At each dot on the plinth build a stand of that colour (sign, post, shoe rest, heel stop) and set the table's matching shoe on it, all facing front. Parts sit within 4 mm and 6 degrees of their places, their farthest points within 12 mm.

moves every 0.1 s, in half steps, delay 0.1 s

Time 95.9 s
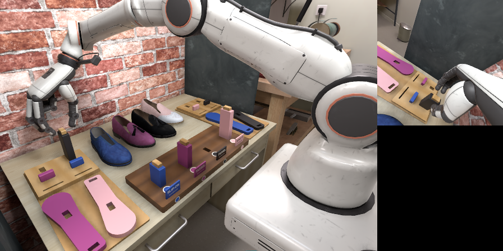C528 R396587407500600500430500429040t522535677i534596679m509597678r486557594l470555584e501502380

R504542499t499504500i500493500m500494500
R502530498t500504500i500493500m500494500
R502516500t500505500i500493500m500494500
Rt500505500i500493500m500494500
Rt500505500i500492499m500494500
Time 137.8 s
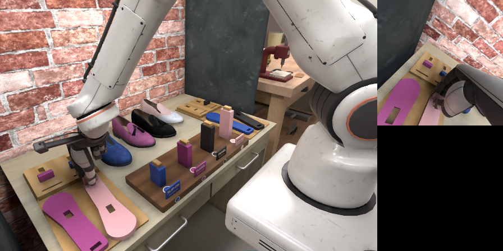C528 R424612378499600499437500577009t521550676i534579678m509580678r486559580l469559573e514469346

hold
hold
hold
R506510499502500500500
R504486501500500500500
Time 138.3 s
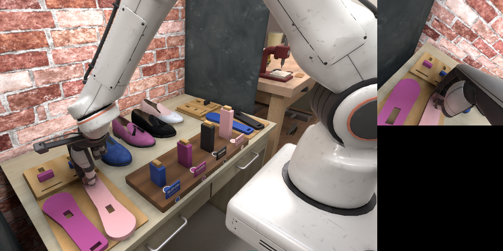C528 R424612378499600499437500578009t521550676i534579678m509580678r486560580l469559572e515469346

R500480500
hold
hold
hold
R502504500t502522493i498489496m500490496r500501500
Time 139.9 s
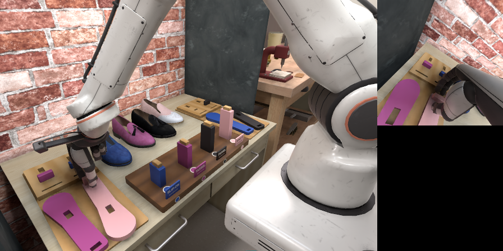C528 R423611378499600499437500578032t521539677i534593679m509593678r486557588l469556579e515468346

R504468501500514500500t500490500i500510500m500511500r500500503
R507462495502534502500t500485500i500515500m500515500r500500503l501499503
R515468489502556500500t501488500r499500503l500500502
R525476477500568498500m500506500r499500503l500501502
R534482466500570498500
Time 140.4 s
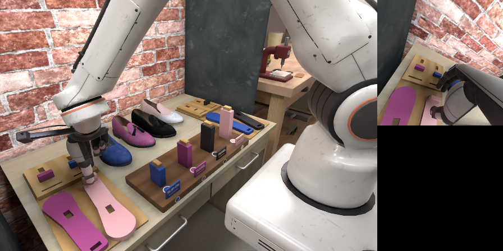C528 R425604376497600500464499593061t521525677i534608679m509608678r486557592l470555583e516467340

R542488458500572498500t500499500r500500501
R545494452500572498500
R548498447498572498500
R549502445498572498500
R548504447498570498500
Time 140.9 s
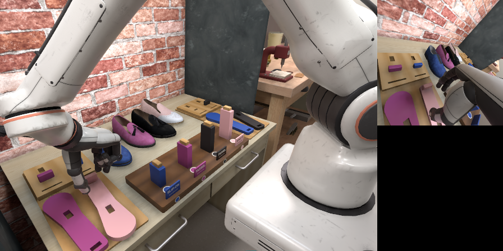C528 R437601364497600501531500595064t521524677i534609679m509609678r486557594l470555584e511471333

R545504450497564497500
R537504459497552497500
R527502471498536498500
R515500485498520500500
R509500496498508500500
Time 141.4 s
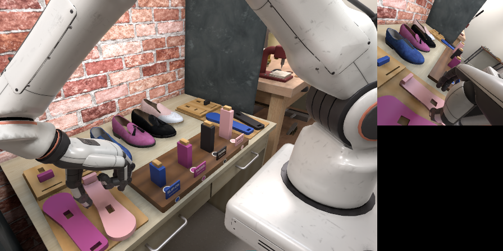C528 R446603352498600502572500570064t521524677i534609679m509609678r486557594l470555584e508474331

hold
hold
hold
hold
R502512502
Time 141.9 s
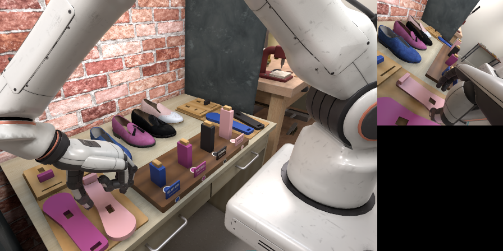C528 R446603352498600501573501569064t521524677i534609679m509609678r486557594l470555584e508474331

R502528502
R502538502
R502540500
R502530500
R504520501
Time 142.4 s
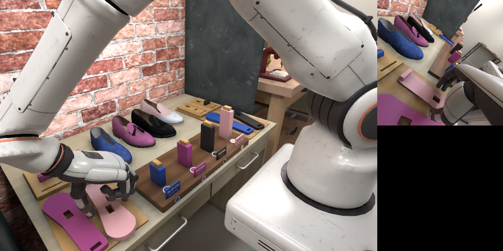C528 R446612353498600501573500569064t521524677i534609679m509609678r486557594l470555584e503479331

R502512500
R502512500
hold
hold
hold
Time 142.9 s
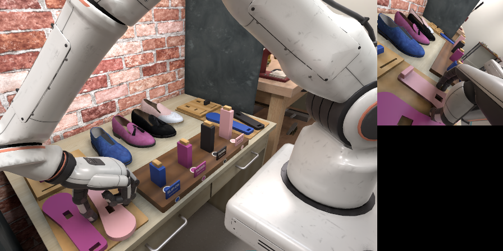C528 R446615353498600501573501569064t521524677i534608678m509609678r486557594l470555584e502480331

Rt500506500i500493500m500495500
hold
Ri500493500m500495500
Rt500505500i500493500m500495500
Rt500499500i500498500m500499500
Rt500511498i499494498m500496498r500500498l500500499
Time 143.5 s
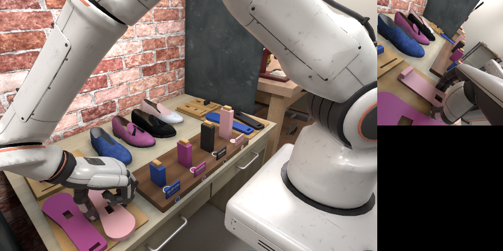C528 R446615353498600501573501569052t521528677i534601679m509603678r486557594l470555584e502480331

Rt501522495i498490497m499492497r500500496l501501496
Rt502531492i498486496m499487496r500500496
Rt503529493r500500496l501501496
Rt503529493i499484496m500486496r500500496l501501496
Rr500501496
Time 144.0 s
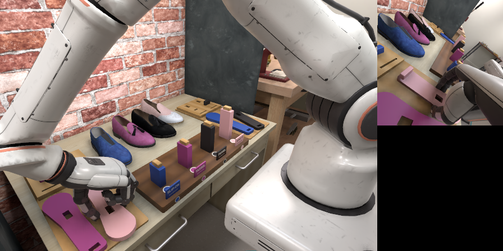C528 R446615353498600501573501569049t521530676i533600678m509603677r486557589l470556580e502480331

Rr500501496l500501497
Ri498485497r500501496l500501497
R504484501
R507460504r500501496l500501497
R519434518500498500500
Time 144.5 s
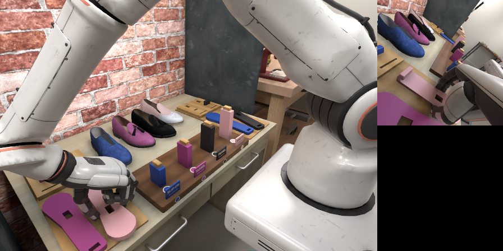C528 R446613353498600501572501569049t521530676i534600678m509602677r486558583l470558575e504478331

R537416537
R556410555500498498500t504529493r499502499l500501499
R571416568500498498500
R581428579502496498500
R588436586
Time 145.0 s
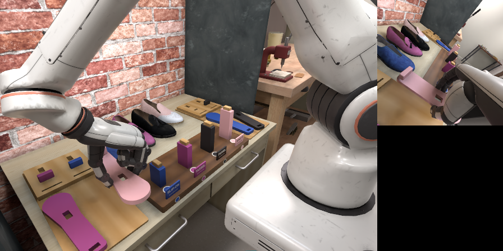C528 R460591366498600500571501571049t522530676i534600678m509602677r486560580l469560572e524461338

R590446589503498497500
R591454591503498497500
R593462591503498497500
R597466594504496499500
R596472596
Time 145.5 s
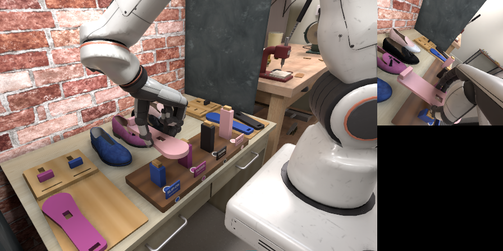C528 R484579390498600500569501573049t522530676i534600678m509602677r486560580l469560572e548451343

R596476596502498498500
R596476598503498497500
R594476596502498498500
R594480596504496499500
R596486596
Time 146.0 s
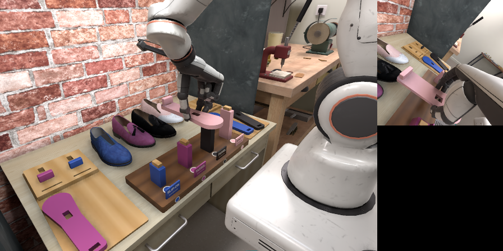C528 R510572416498600499566502575049t522530676i534600678m509602677r486560580l469560572e564448342

R593494591502498498500
R586504588
R574512573
R552514552505500497500
R530510531
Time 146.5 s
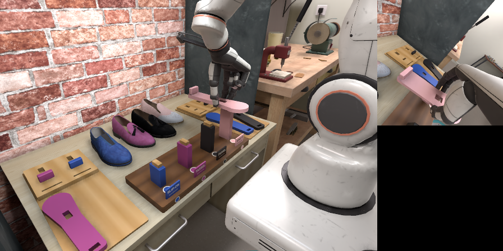C528 R532573438497600499565503576049t522530676i534600678m509602677r486560580l469560572e566448344

R514506513
R503500503504500499500
hold
hold
hold
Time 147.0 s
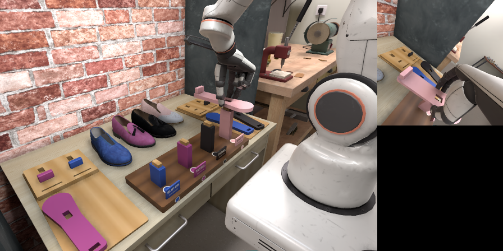C528 R535574441498600501565500576049t522530676i534600678m509602677r486560580l469560572e566448344

R500500500
R500502500
hold
hold
R500498498
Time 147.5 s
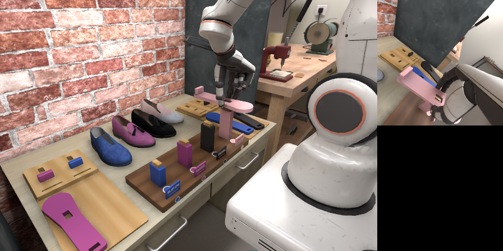C528 R535575441499600501565500576049t522530676i534600678m509602677r486560580l469560572e565448345

hold
hold
R502502500502500502500
R504506501
R504510499502502502500
R502510500503502503500
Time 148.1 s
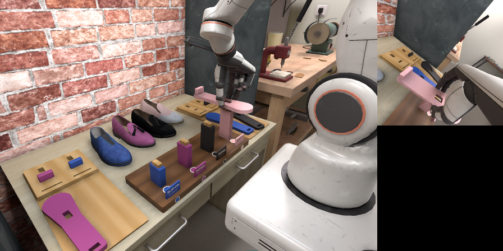C528 R535576441497600502565500576049t522530676i534600678m509602677r486560580l469560572e565448345

R500508500
R500508500
R500510498
R500512498
R500514498
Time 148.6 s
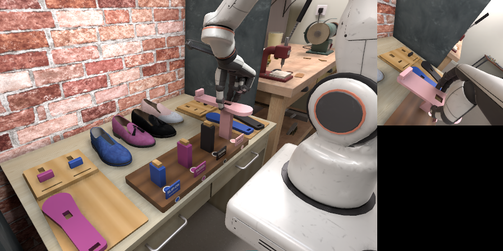C528 R535578442497600503565500576049t522530676i534600678m509602677r486560580l469560572e564448346

R502516498
R502516498
R502516498
R502518498
R503518497
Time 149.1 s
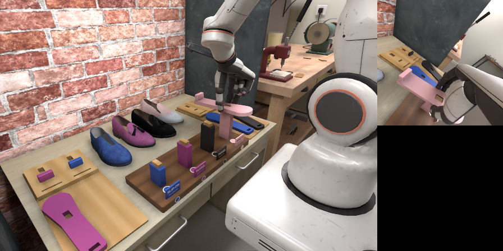C528 R535580442496600503565500576049t523530676i534600678m509602677r486560580l469560572e563449348

R503520495t501529493m499488497r500501499
R501520496
R501514496
R503506497
hold
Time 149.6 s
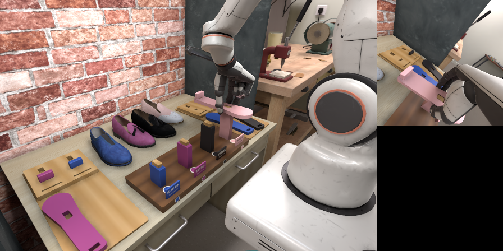C528 R535582442496600504565500576049t523531676i534600678m509602677r486561579l469560572e563449349

hold
R500500498
R500494500500500500500t499529493
hold
hold
R500496500
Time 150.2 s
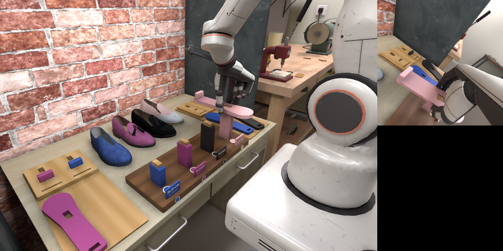C528 R535582442496600504565500576049t521531676i534599678m509603678r486561579l469560572e563449348

hold
hold
R500500500500504500500
R500504500500508500500
R502504498500508500500t504528493m499486496
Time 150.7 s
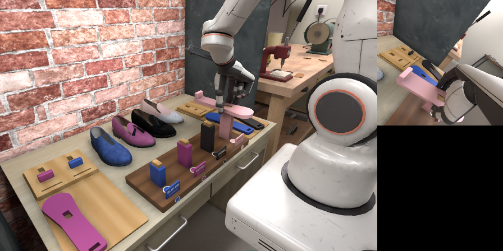C528 R535582442497600504567500574049t519531676i534599678m509603678r486561579l469560572e562449349

hold
hold
hold
R500502498500504500500
R500502498500508500500
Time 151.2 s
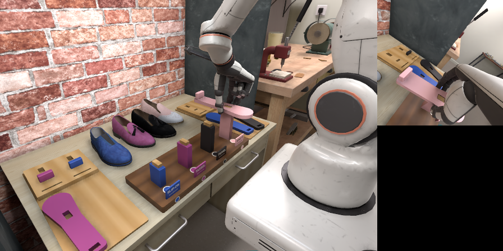C528 R535582442497600504569499572049t520531676i534599678m509603678r486561579l469560572e562449350

hold
hold
R502504500t503522495i499489497m500490497
R502506500t501507499i500496499m500496499
Rt500499500i500501500m500501500
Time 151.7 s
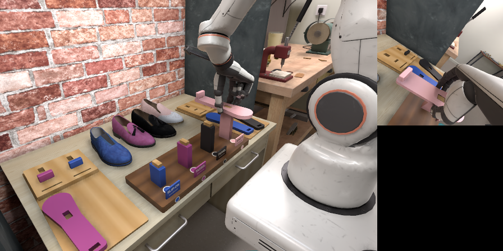C528 R535582442497600504571499570049t520531676i534599678m509603678r486561579l469560572e561449351

Rt500499500
Rt500499500i500502500m500502500
Rt500498500i500502500m500502500
Rt500501500m500501500r500499501l500499501
R502490500500496500500t500501500m500499500
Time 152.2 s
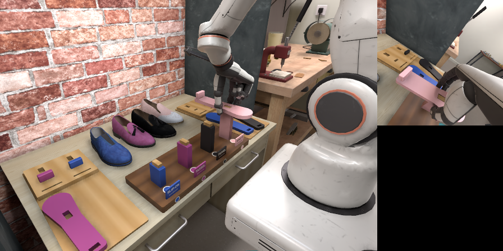C528 R535583442497600504571499570055t520527676i534602678m509606678r486561579l469560572e561450351

R502474502500486500500m500498500
R502466521498470502500m500498500
R502468549493452505500
R501476574491446504500
R500484586491450502500t500501500i500501500r500500502l501500502
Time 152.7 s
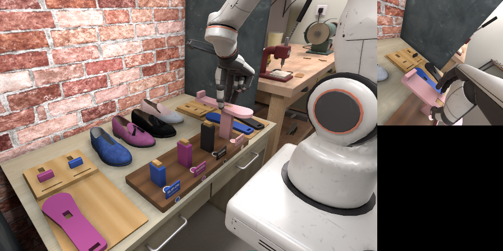C528 R535577449495600499549504587053t521528676i534602678m509604678r486560580l468559573e565449348

R497494591495454503500t500501500r500499506l501498505
R495500589498458502500r500499504l501499504
R493508582500462500500t501501500r500498509l502496505
R489514579502462500500l501498504
R488518577504464501500r500499507l501498504
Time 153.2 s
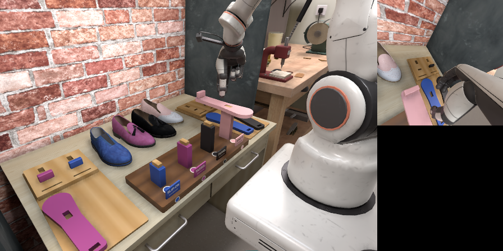C528 R534577472497599490510510599053t521529676i534603678m509603678r486557589l470555579e562453365

R485522579506466501500
R485528581506466501500l500500502
R484534583508468502500l500501502
R482536584510470502500
R483538582509472504500
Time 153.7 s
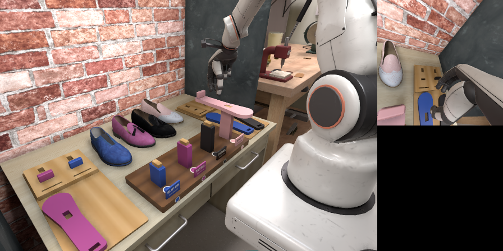C528 R530585494501600493477507597052t521529676i534603678m509603678r486557594l469555583e560463386

R483540578507470504500l501500501
R485540570507468504500
R484538566507466504500
R486538565507462506500
R488540565505456505500
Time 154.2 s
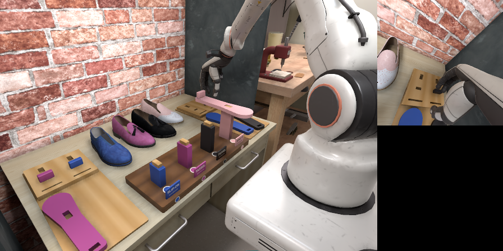C528 R526595515501600497448503585052t521529676i534603678m509603678r486557594l470555585e560480405

R491534551503460505500
R494524536503468505500
R496512518503482503500
R497504505502494502500
hold
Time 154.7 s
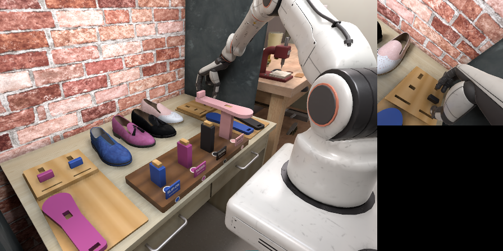C528 R524602526500600499426501567052t521529676i534603678m509603678r486557594l470555585e562494414

hold
hold
hold
hold
R499496496
hold
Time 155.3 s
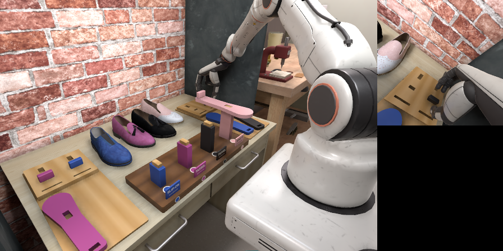C528 R524602525499600499426500567052t521529676i534603678m509603678r486557594l470555585e562494414

hold
hold
R498516498t500504500i500495500m500496500
R498534500m500495500
R498538500t500504500i500495500
R500526500500498500500t500504500i500494500m500495500
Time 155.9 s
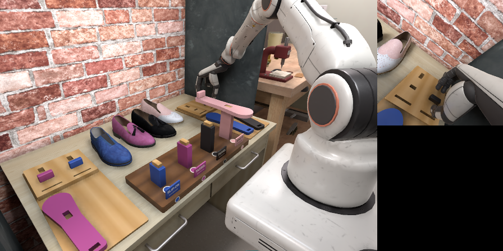C528 R523607526499600499426500567045t522533676i534599678m509599678r486557594l470555585e562497416

R500514498m500495500
Rt500504500i500494500m500495500
Rt500504500i500494500m500495500
Rt500504500i500494500m500495500
Rt500504500i500494500m500495500
